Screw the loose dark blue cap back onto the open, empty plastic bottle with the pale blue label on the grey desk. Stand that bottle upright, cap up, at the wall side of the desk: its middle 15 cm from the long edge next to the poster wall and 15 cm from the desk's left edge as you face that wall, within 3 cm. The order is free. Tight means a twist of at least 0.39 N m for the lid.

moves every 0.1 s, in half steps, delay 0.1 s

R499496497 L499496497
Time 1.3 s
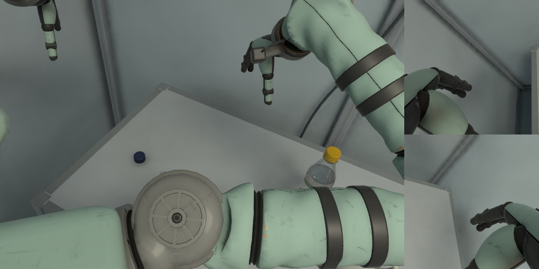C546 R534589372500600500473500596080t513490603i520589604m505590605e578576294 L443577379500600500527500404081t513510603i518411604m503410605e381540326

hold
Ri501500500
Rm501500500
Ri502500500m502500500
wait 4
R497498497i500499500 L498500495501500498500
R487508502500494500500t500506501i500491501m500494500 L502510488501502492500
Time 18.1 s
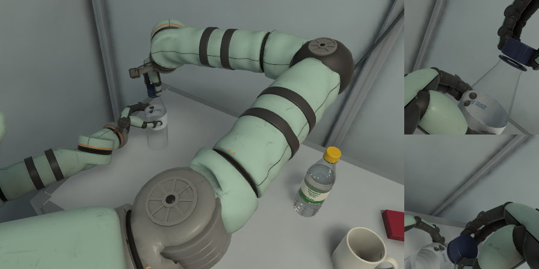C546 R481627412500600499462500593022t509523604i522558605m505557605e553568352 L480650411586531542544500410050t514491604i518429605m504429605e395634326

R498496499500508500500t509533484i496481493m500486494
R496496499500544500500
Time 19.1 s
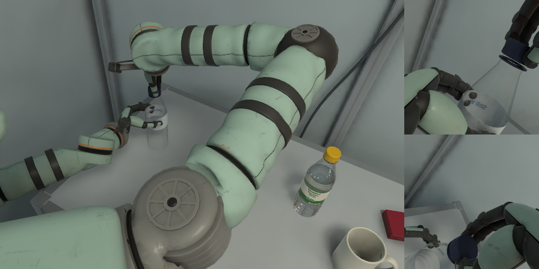C546 R481627411500600500502500600022t509523604i520558605m505557605e547565356 L480650411586531542544500410050t514490604i519428605m504428605e395634326

R498496499500522500500 Lt499471494i499522497
Lt499473494i499521497m500511498
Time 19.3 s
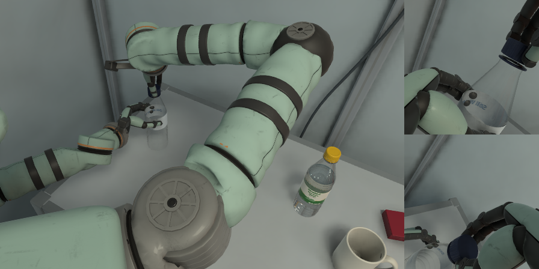C546 R481627411499600500512500599022t508523604i520558605m506558605e545565358 L480650410586531541544500410050t514490604i519428605m504428605e395634326

R501496498501504498500t515534484 Lt498474495i499520497
Lt498475495i498519497m499510498
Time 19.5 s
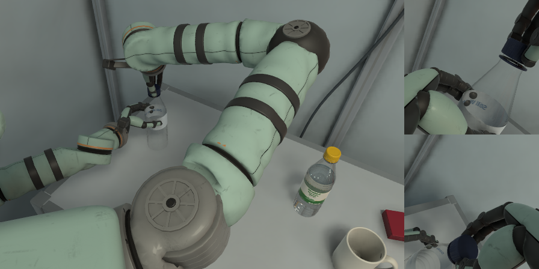C546 R481627412499600500515500599022t508523604i520558605m506558605e544564358 L480650411586530541543500410050t514490604i519428605m504428605e395634326

hold
R498496499500504500500 Lt498476496i498518498
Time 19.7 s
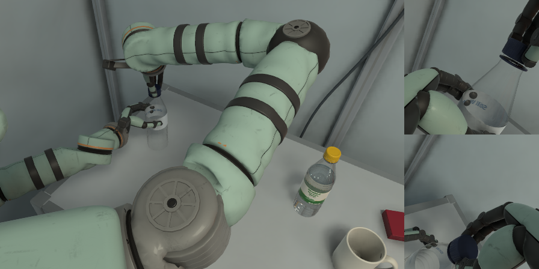C546 R481627411500600500515500599022t508523604i520558605m506558605e544564358 L480650410586531541543500410050t514490604i519428605m505428605e395634326

R498496499500518500500t516534483i497480493 Li499519498
R498496499500530500500 Lt499475495m500510498
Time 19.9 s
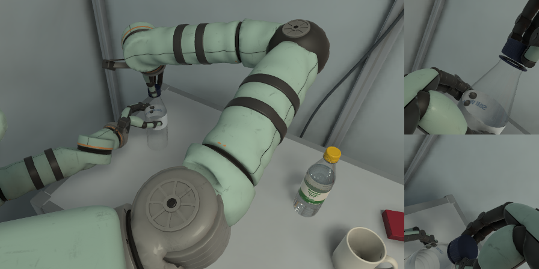C546 R481627411500600500516500599022t508523604i520558605m506558605e544564358 L480650410586531541543500410050t514491604i518428605m504428605e395634326

R498496499500524500500 Lt500473494i499520497m500511498
Lt500471494i499522497m500512498
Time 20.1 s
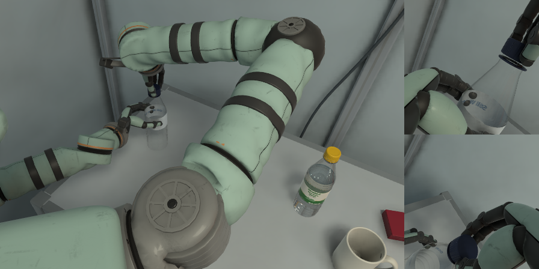C546 R481627412500600500526500597022t508523604i521558605m506558605e541564359 L480650411586531541543500410050t513491604i519428605m504428605e395634326

Rt517534483 Lt501468492i499524496m500513498
Lt501467492i498525496
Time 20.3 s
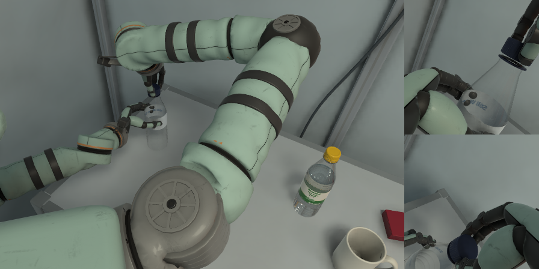C546 R481627411500600500529500596022t508523604i521557605m506558605e541563360 L480650411586530541543500410050t513490604i519428605m504428605e395634326

hold
R498496499500510500500t518534482 Lt501469492
